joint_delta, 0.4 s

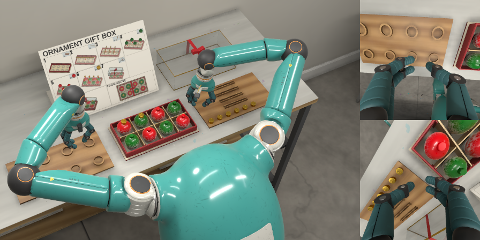R joints 139 80 -99 124 108 -77 23, 432 -189 90, 3 2 -100, 71 71 4, 22, tips 0 -20 145, 12 19 147, -12 19 147. L joints 118 95 -70 120 -72 97 -37, 430 301 133, 1 4 -100, 0 -100 -4, 23, tips 0 21 145, 12 -19 146, -12 -19 147. Torso joints 361. Base. Camera -585 524 1543, 53 -33 -79, -47 -88 5

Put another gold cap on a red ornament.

R472665479550462478560501t500499500i500500500m500501500 L501500500500500501501500t500500500i500500500m500500500 B500500500
